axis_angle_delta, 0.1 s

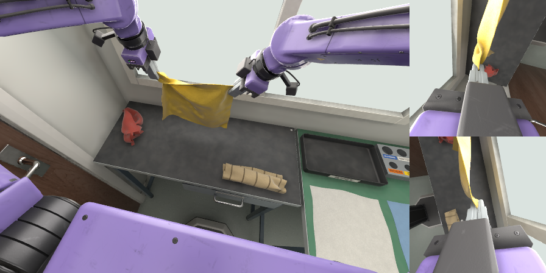R 511 9 1121, 24 46 -85, 97 -5 25, 5. L 514 259 1138, 26 -2 -97, -97 1 -26, 2. Base. Head 12 58. Camera 117 15 1478, 52 11 -85, 21 -98 0

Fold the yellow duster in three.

right position: 0.4 0.1 1.0; rotation: -0.89 -0.19 0.42 3.0; gripper: 0.0
left position: 0.4 0.8 -0.6; rotation: 0.94 -0.23 0.27 1.3; gripper: 0.0
base: 0.0 0.0 0.0
